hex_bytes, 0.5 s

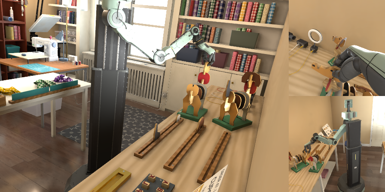R 513 255 1739, 13 97 19, 85 -1 -53, 3, tips 19 43 148, 30 65 150, 9 65 149, -13 51 68. Base. Camera 632, 3 31 95, 99 -11 0

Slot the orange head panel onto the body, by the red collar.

7B57FB92A800800800FFF800800800800800800800800800800800800800800800
